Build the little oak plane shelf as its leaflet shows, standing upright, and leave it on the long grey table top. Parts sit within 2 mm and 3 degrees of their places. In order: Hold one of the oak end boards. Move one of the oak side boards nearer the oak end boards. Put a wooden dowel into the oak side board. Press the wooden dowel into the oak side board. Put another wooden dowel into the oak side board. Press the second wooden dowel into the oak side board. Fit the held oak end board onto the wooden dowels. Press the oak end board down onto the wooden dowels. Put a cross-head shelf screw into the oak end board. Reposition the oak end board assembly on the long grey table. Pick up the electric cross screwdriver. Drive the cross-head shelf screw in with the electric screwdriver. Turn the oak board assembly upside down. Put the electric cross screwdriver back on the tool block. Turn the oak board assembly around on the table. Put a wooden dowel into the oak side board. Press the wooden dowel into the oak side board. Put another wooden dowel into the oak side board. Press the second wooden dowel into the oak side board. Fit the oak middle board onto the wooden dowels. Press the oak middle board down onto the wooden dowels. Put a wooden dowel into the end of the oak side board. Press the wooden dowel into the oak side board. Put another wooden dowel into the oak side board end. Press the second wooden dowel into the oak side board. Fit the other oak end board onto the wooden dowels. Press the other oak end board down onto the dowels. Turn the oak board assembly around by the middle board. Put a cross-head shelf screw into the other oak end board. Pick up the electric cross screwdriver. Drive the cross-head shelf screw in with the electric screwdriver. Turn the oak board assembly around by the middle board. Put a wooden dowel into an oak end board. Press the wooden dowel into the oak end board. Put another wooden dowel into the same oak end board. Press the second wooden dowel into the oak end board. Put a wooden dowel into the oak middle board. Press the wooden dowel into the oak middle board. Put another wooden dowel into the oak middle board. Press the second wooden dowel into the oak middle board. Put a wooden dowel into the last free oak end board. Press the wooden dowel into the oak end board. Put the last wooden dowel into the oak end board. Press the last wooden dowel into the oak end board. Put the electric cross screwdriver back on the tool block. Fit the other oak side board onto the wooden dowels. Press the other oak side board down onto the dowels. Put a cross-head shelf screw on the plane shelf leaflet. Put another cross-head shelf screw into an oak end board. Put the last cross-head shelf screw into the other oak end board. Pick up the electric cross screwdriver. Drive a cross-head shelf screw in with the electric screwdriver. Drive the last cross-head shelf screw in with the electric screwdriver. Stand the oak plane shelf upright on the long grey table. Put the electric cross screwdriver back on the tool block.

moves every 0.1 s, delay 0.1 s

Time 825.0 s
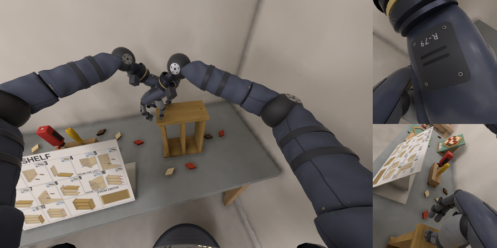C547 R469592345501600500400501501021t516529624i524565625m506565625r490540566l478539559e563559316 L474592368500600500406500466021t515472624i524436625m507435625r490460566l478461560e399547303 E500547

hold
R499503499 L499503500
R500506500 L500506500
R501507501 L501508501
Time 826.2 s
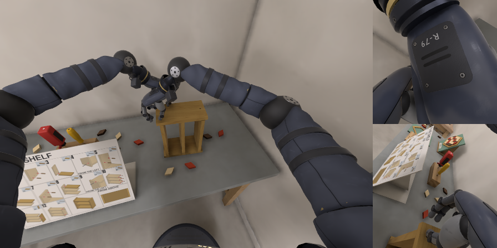C547 R468594347500600501400500501020t513530623i524565625m506565625r490540566l478539559e562561318 L474594370500600502406501466020t513473624i523437625m506438624r490460565l478461559e399548306 E500547

Lt502491497i500504499m500502499r500500497l501500497
Rt502495503 Lt499518506i502491504m501491504r500500502l500500502
Rt501493503 Li502489505r500500502l500501504
Rt501492503 L491522503t499517505i502487505m501491504r500500502
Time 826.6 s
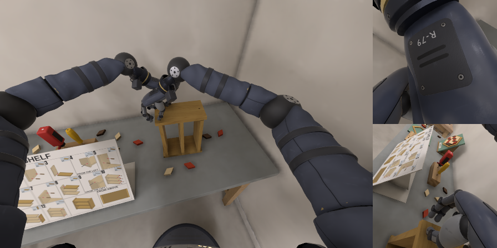C547 R468594347500600501400500501016t515533623i524565625m506565625r490540566l478539559e561560318 L475595370502600502406503466000t516456619i522444621m506443622r490460562l479461556e398549306 E500547

R498525505t502492503 Lt498517504i502486504m500492503r500500502
L495524504t498517504i502486504m500493503r500500502
R500526506t503493502 L495525504t498518504i502486504m500493503
L495527504t498519504i503485504m500492503
